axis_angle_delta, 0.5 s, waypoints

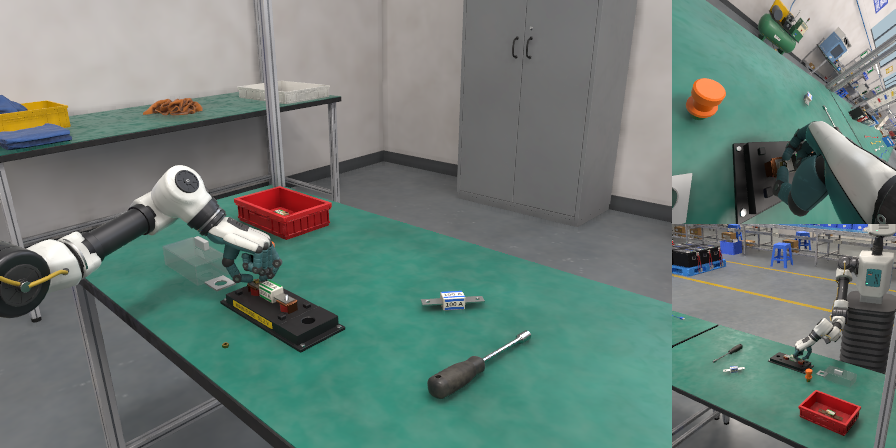R 598 -300 43, -4 -13 -99, 59 -81 8, 3, tips 17 34 106, 18 59 109, 7 45 65, -10 42 57, -22 41 52. Base. Camera -122 -950 513, 78 51 -35, 53 -84 -4

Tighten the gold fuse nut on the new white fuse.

position: 0.3 -0.2 0.2; rotation: 0.04 0.13 0.99 58.3; thumb: 0.0 -0.1 -0.1; index: 0.0 0.1 -0.1; middle: 0.0 -0.1 0.7; ring: 0.0 -0.1 0.6; little: 0.1 -0.3 0.4
base: 0.0 0.0 0.0
